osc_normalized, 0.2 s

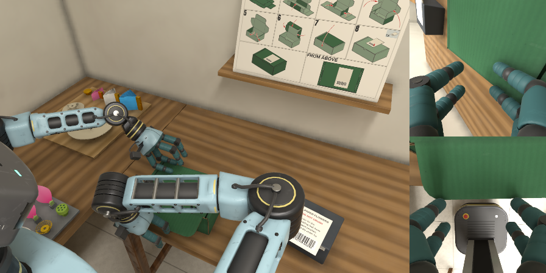R 325 26 836, 26 0 -97, 1 -100 0, 81, tips 18 -48 131, 19 49 131, -19 48 131, -19 -47 131. L 541 54 867, 11 -75 -65, -18 63 -75, 36, tips 18 27 131, 19 -25 131, -19 -26 131, -19 24 131. Base. Camera 18 -299 1509, 68 33 -66, 42 -91 -3

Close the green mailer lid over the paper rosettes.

[0.029, -0.004, -0.089, 0.000, 0.000, 0.000, -0.43, 0.000, 0.000, 0.000, 0.000, 0.000, 0.000, 0.000, 0.000, 0.000, 0.000, 0.000, 0.000, 0.014, 0.001, 0.003, -0.018, 0.105, 0.017, 0.24, 0.000, 0.000, 0.000, 0.000, 0.000, 0.000, 0.000, 0.000, 0.000, 0.000, 0.008, 0.002, 0.000, 0.000, 0.000]
